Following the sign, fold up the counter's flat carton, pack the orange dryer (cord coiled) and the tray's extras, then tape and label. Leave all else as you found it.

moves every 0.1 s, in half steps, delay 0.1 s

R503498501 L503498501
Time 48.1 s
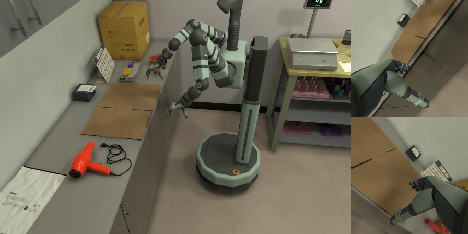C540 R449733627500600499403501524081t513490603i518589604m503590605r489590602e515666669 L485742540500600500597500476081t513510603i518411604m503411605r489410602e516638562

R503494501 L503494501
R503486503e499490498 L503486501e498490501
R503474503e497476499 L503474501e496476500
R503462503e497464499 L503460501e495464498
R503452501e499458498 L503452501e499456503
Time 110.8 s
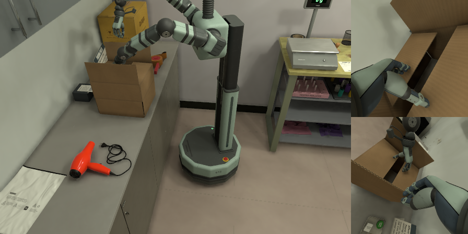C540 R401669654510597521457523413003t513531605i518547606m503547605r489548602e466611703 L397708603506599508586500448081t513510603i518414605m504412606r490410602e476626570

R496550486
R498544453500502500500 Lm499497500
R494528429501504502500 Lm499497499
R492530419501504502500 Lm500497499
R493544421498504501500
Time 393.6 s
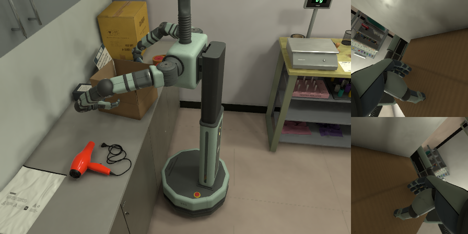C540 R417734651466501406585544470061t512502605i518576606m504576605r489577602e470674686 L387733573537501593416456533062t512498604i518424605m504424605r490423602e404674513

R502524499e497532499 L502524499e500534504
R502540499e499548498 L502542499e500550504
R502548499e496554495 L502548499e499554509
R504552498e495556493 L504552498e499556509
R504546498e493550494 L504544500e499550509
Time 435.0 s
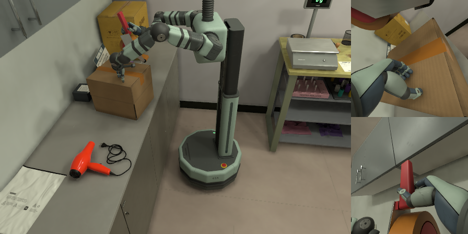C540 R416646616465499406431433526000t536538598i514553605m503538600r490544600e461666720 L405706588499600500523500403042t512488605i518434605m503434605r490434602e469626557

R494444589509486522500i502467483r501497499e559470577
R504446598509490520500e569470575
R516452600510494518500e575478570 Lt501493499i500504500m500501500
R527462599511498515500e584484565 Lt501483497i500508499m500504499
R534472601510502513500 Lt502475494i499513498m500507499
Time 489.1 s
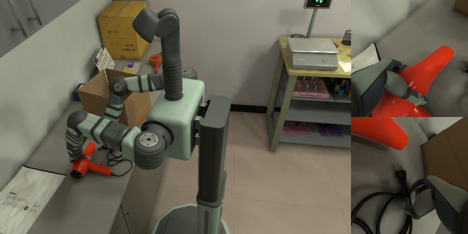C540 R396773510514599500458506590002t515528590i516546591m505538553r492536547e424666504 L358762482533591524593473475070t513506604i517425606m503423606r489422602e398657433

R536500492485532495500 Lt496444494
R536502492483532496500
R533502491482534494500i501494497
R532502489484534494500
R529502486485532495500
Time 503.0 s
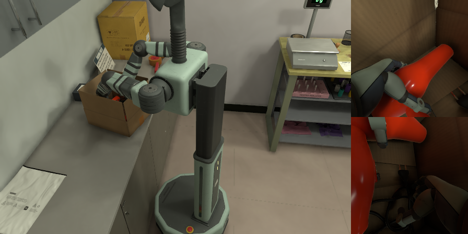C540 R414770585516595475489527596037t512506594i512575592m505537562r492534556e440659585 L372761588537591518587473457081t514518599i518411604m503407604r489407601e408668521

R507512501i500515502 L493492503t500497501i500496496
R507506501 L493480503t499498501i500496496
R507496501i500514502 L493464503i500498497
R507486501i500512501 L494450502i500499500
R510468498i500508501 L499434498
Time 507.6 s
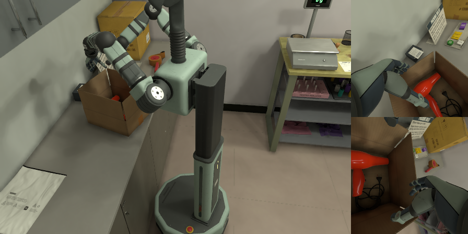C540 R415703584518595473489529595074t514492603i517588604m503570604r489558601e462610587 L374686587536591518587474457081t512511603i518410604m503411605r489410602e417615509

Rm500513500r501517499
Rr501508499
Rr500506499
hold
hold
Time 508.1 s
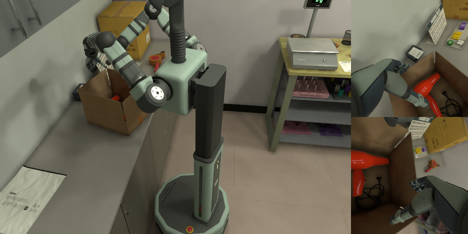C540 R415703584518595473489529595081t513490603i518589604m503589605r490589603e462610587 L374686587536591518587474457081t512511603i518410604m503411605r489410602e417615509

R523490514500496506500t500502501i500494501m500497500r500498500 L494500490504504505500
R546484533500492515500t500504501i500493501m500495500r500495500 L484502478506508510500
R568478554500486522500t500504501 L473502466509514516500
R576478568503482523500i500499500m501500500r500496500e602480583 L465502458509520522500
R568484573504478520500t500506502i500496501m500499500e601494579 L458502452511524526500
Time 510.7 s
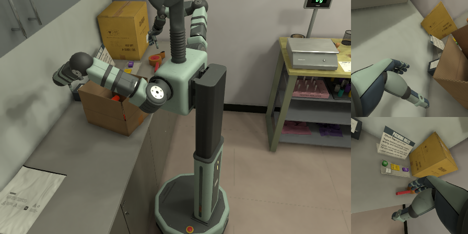C540 R449693665505600492442509581073t513496604i517582605m503582605r490583602e523622626 L339690554492592537544537418081t512511603i518410604m503411605r489410602e398621475

hold
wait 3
R501498497 B500497503
B498490510
B497481520
B496473529
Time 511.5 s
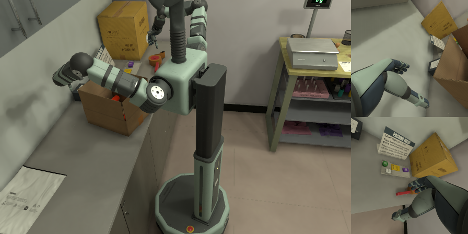C540 R447693665505600493441509580073t513496604i517582605m503582605r490583602e522622628 L339690553492592538545537419081t512511603i518410604m503411605r489410602e400621476

B495465537
B494458544
B494451551
B494446558
B493442562
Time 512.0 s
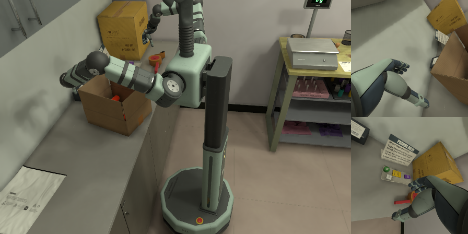C540 R437693672506600493430509571073t513496604i517582605m503582605r490583602e516622645 L346690546487592536556537426081t512511603i518410604m503411605r489410602e416621478

B493439566
B493437567
B493435569
B492435569
B493436568
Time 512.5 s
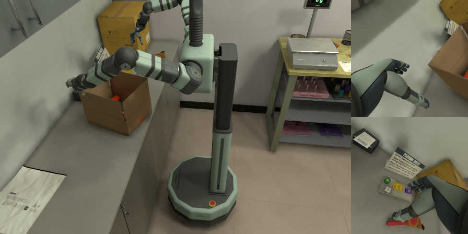C540 R417693680507600495416509553073t513496604i517582605m503582605r490583602e500622672 L358690536478592532572537441081t512511603i518410604m503411605r489410602e442621486

L501500497 B493439565
B494443561
B493447557
R502496495 B494453550
B494460543
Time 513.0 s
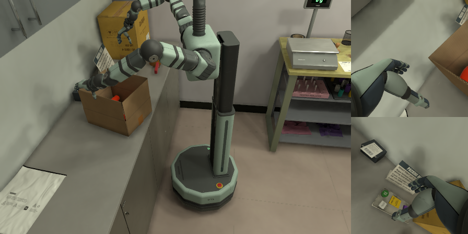C540 R396693683508600496406509532073t513496604i517582605m503582605r490583602e478622694 L371690529472592526583537459081t512511603i518410604m503411605r489410602e465621499

B496467535
B496475527
B497483518
B498492509
hold
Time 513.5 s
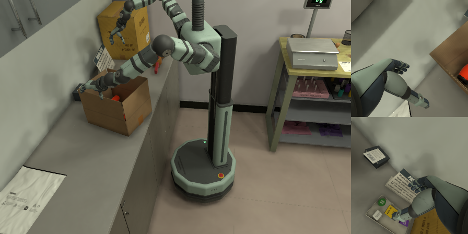C540 R385693683509600498403509520073t513496604i517582605m503582605r490583602e466622703 L379690527469592522588537469081t512511603i518410604m503411605r489410602e476621508

hold
hold
hold
hold
hold
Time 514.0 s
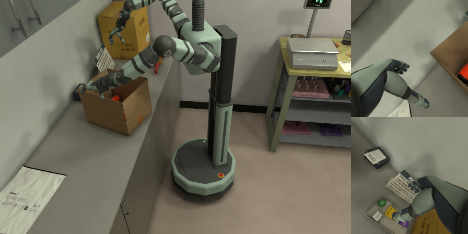C540 R385693682509600498402509520073t513496604i517582605m503582605r490583602e466622703 L380690526469592522588537470081t512511603i518410604m503411605r489410602e476621508

hold
hold
hold
hold
hold
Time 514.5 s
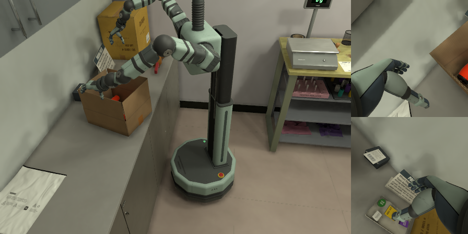C540 R385693682509600498402509520073t513496604i517582605m503582605r490583602e466622703 L380690526469592522588537470081t512511603i518410604m503411605r489410602e476621509

hold
hold
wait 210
R499520509
R496546521
R493572535503498501500
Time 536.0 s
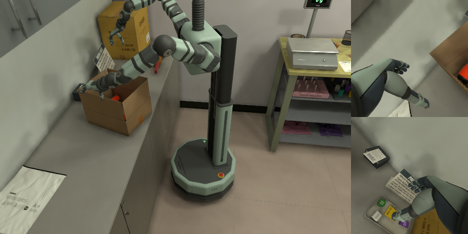C540 R384696683509600498402509520073t513496604i517582605m503582605r490583602e465622704 L380690526469592522588537470081t512511603i518410604m503411605r489410602e476621509

R493584544
R499592548502496504500
R501592549500496506500
R506590552500496506500
R509588553501494508500
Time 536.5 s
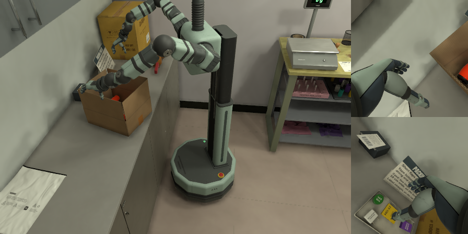C540 R383719695506600499402506517073t513496604i517582605m503582605r490583602e464634709 L379690526469592522588537470081t512511603i518410604m503411605r489410602e476621509

R512586554501494508500e507562523
R510586554500496506500e505560517
R508586555500496506500
R505584554
R502572545
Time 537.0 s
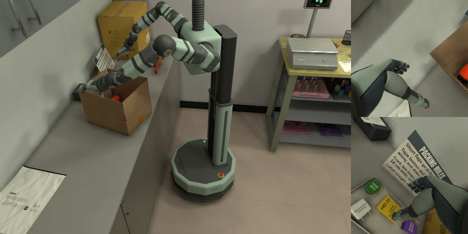C540 R384742710501600500401501513073t513496604i517582605m503582605r490583602e465649714 L380690526469592522588537470081t512511603i518410604m503411605r489410602e476621509

R499554533501500502500
R500528515
R504508505
hold
hold
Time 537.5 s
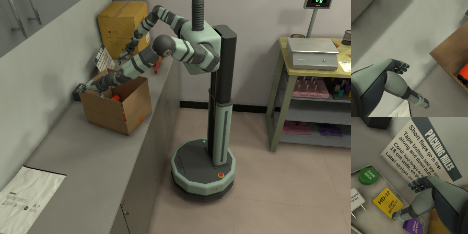C540 R383752716500600500401500513073t513496604i517582605m503582605r490583602e460655712 L379690526469592522588537470081t512511603i518410604m503411605r489410602e476621508

hold
hold
hold
hold
hold
hold
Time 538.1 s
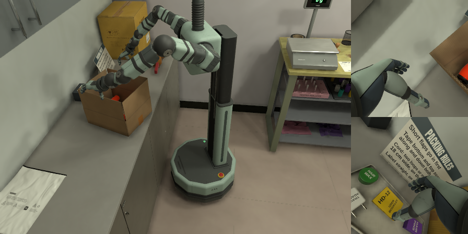C540 R383752716500600500401500513073t513496604i517582605m503582605r490583602e460655712 L379690526469592522588537470081t512511603i518410604m503411605r489410602e476621509

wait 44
R505522496t500502500i500499500m500498500r500499500
R507548495t500505501m500499500r500498500
R507562495t500512501i500495501m500497500
R503556497t499500500i500499500m500499500
R503546497t500497500
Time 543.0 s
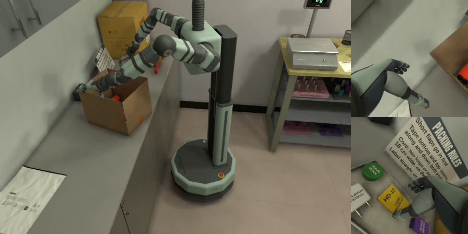C540 R384761715501600500401501513067t513501605i517581606m503581605r490581602e455659709 L380690526469592522588537470081t512511603i518410604m503411605r489410602e476621509

R504536498
R504528498501500502500
R506526500m500502501
R506526500m500503502
hold
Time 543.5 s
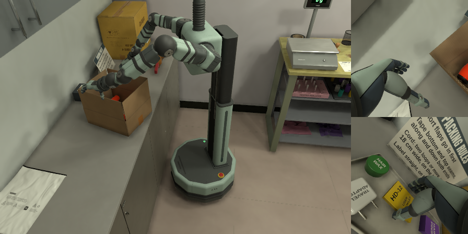C540 R383768715497600501401496513069t512498605i517581605m503578603r490581602e451665705 L381690526468592522588537470081t512511603i518410604m503411605r489410602e476621509

hold
Rm501505504
Rm501506504
Ri501500500m501507504
Rm501508504
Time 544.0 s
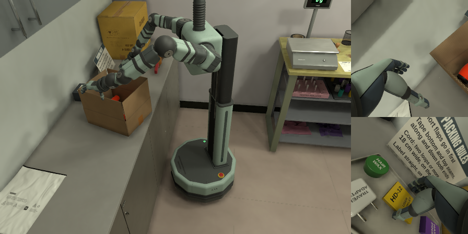C540 R383768715495600501401495514068t512498605i517581605m503577603r490581602e451665705 L380690526469592523588537470081t512511603i518410604m503411605r489410602e476622509

hold
Rm502509504
Ri499500500m502510503
Rm502511503
R509526501m502512502
Rm502512502
Rm502513502
Rm502513502
Rm502514502
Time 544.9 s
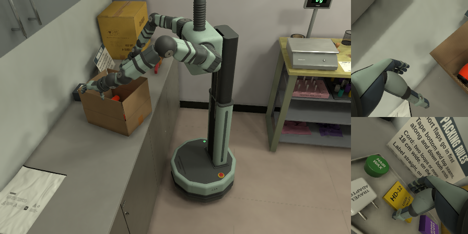C540 R383768715495600501401495514069t512498605i517581605m504578605r490581602e451665705 L380690525469592523588537470081t512511603i518410604m503411605r489410602e476622509

hold
hold
Rm502514502
Rm501514501
hold
Rm501515501
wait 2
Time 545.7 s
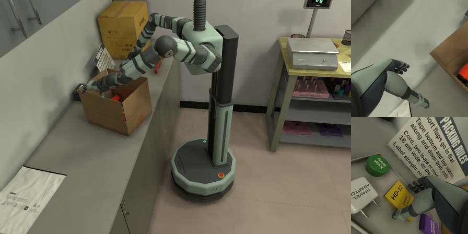C540 R384768715495600501401495514070t512498605i517581605m503581605r490581602e451665705 L381690525469592523588537470081t512511603i518410604m503411605r489410602e476622509

hold
hold
hold
Rm501505501
hold
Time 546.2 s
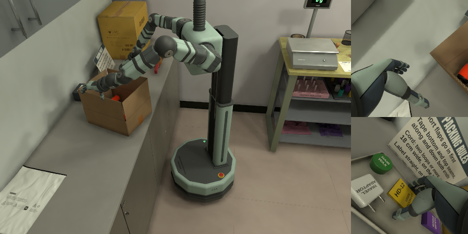C540 R383769715496600501401496513078t513498605i517581605m504596605r490581602e451665705 L380690525469592522588537470081t512511603i518410604m503411605r489410602e476622509

Rt500501500m500499500
Rt500504501i501500500m499496500r500500499
Rt500512501i500494500m499492500
Rt501520501i500489501m499489501
Rt501524501i500487501m499488501
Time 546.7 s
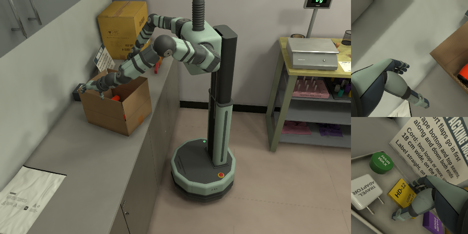C540 R383770715499600500401499513077t512497605i517580605m504593605r490579602e450666704 L380690526469592522588537470081t512511603i518410604m503411605r489410602e476621509

Rt501523500i500488501
Rm500488501r500499501
Rt501516499i500493500
Ri500492500m500487501r500498500
Rt501512499i500493500
Rt501507500i500496500m500490501
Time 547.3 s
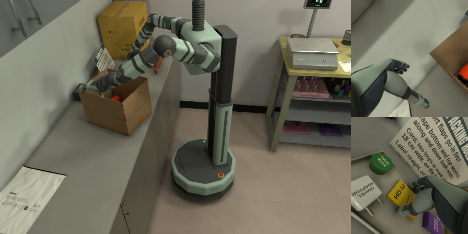C540 R383769715500600499401500513061t512508606i517573606m504592605r490577602e450665704 L380690526469592522588537470081t512511603i518410604m503411605r489410602e476621509

Rt501504500i500498500
R512510503t500501500i500499500m500492501
R514508503
R514504503i500499500
R514500503
R512498502i500500499
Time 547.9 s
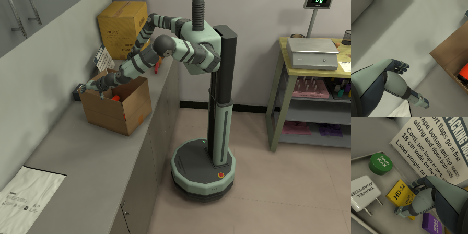C540 R384769715500600499401500513062t513507605i517572606m504591605r490577602e451665705 L380690526469592522588537470081t512511603i518410604m503411605r489410602e476621509

Rm500494500
Rm500495500
Rt500504499i500497500m500494500r499500500
hold
Rt500505499m500493500
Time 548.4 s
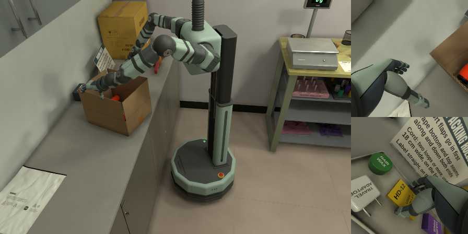C540 R385769715500600500401500513061t513507605i518573605m504589605r490575602e451664705 L379690526469592522588537470081t512511603i518410604m503411605r489410602e476621509

Rt500506499i500494500m500492500r500499500
Rt499499500i500499500m500495500
Rt499497500
Ri500501500
Rr500500501
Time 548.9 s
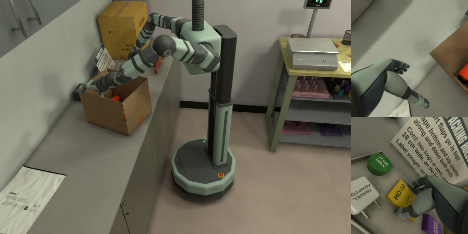C540 R385769715500600500401500513062t512505604i518572605m503587605r490573602e451664705 L380690526469592522588537470081t512511603i518410604m503411605r489410602e476621509

R502494499t500501500i500501500m500499500r500500501
R502488499m500501500r500501500
R499482498t500501500
R499478498t500499500i500501500m500501500r500502499
R504482498t500497500i500503500m500502500r500503500
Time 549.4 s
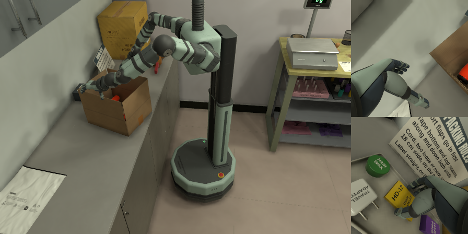C540 R384767715500600500401500513063t512505604i518573605m503588605r490574602e452662706 L379690526469592522588537470081t512511603i518410604m503411605r489410602e476621509

R511490500t500495500i500506500m500501500r500506500
R511498500m500499500
R509502501m500497500r500503500
R506508500m500496500
R504514498
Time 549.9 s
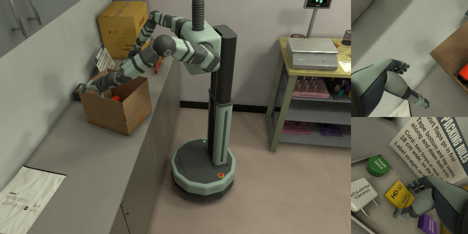C540 R386766715500600500401500513070t512500604i518579605m503587605r490579602e453662707 L380690526469592522588537470081t512511603i518410604m503411605r489410602e476621509

R504514498m500497500
R506514498m500498501
hold
R504512500m500497502
R504512500
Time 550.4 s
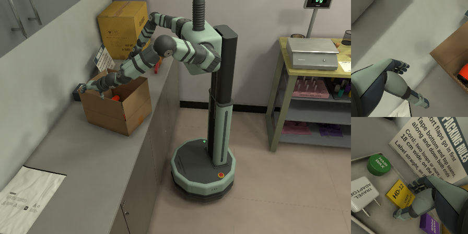C540 R385768715498600501401498513068t512500604i517578605m503584604r490579602e452664706 L380690526469592522588537470081t512511603i518410604m503411605r489410602e476621509

hold
Rm501497503
hold
Ri500503500
hold
Ri501503500
hold
Ri501504499
hold
hold
Ri500505499
Rm501497502
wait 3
Ri500505500
hold
hold
Ri500506499
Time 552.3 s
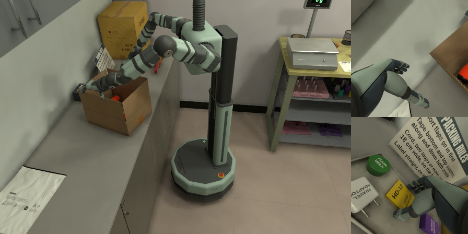C540 R385768715497600501401497513068t512500604i518578606m503584605r490579602e452664706 L380690526469592522588537470081t512511603i518410604m503411605r489410602e476621509

hold
Rm501496501
hold
Ri500507498
hold
hold
hold
Rm501495502
Ri500507499
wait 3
R506502500i500508499
R508492499
R506492500i500506499
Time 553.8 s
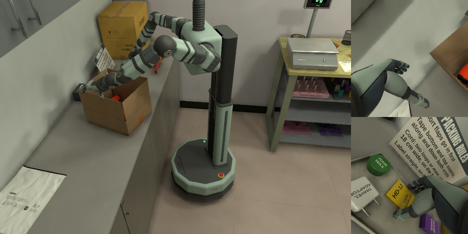C540 R386767715498600501401498513070t512500604i518583605m504584606r490579602e453663707 L380690526469592522588537470081t512511603i518410604m503411605r489410602e476621509

R508494499i500496500m501495500
Ri500494501
Ri500494501m500497500
Rm499499500
Rm499501499
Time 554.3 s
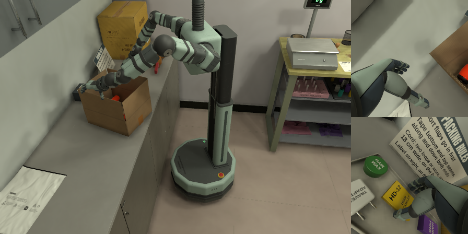C540 R386767715500600500401500513067t512500604i518579605m505579606r490579602e454662708 L380690526469592522588537470081t512511603i518410604m503411605r489410602e476621508

Rm499502499
R500498500m499503499
hold
hold
Rm500499500
Rm500498500
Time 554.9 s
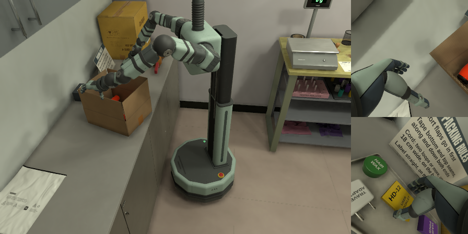C540 R386767715500600500401500513067t512500604i518578605m503581605r490579602e453662707 L380690526469592522588537470081t512511603i518410604m503411605r489410602e476621509

Rm500497500
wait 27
R501490497
R505484496
R517484495
R530490494
R530500494
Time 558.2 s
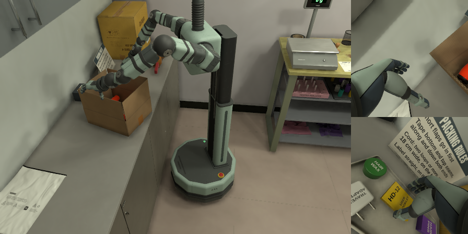C540 R387765715500600500401500513066t512500604i518578605m503579605r490579602e455660709 L379690526469592522588537470081t512511603i518410604m503411605r489410602e476621509

R522508495
R512512497
R505510496
hold
hold
